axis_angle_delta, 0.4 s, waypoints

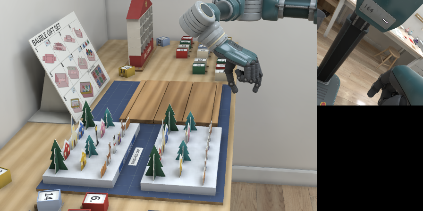R 407 41 196, -12 2 -99, -97 21 12, 22, tips 15 21 124, 15 73 125, 7 43 74, -10 40 66, -21 39 60. Base. Camera 498 1237 654, 11 -91 -39, -99 -11 -2

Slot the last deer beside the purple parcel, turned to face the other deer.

done
